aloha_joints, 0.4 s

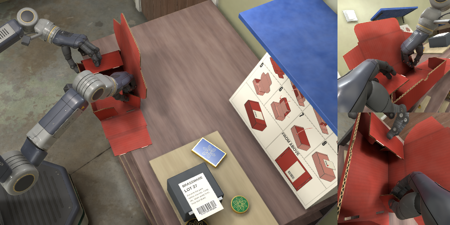R joints -5 18 -13 92 11 -68 -41, 530 -59 804, 28 -20 -94, 60 80 1, 0, tips 15 43 121, 20 56 125, 4 54 123, -10 42 56, -22 41 51. L joints 62 -3 -45 98 65 -70 -52, 457 102 827, 19 -59 -78, -77 40 -49, 68, tips 15 -5 124, 24 -88 125, 7 -87 125, -10 -40 66, -21 -39 60. Torso joints 557. Base. Camera 320 -788 1878, 24 48 -84, 90 -44 0
[1.075, -0.045, -0.783, 1.703, 1.135, -1.213, -0.911, 0.71, 0.015, -0.005, 0.124, 0.024, -0.088, 0.125, 0.007, -0.087, 0.125, -0.010, -0.040, 0.066, -0.021, -0.039, 0.060, -0.096, 0.310, -0.222, 1.601, 0.191, -1.183, -0.715, 0.00, 0.015, 0.043, 0.121, 0.020, 0.056, 0.125, 0.004, 0.054, 0.123, -0.010, 0.042, 0.056, -0.022, 0.041, 0.051, 0.557, 0.000, 0.000, 0.000]

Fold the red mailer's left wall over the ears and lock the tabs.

[0.998, 0.157, -0.845, 1.657, 1.109, -1.255, -0.810, 0.71, 0.015, -0.006, 0.124, 0.024, -0.088, 0.125, 0.005, -0.088, 0.125, -0.010, -0.040, 0.066, -0.021, -0.039, 0.060, -0.096, 0.308, -0.223, 1.588, 0.193, -1.182, -0.719, 0.00, 0.018, 0.066, 0.110, 0.020, 0.040, 0.117, 0.005, 0.044, 0.117, -0.010, 0.042, 0.057, -0.021, 0.041, 0.051, 0.557, 0.000, 0.000, 0.000]
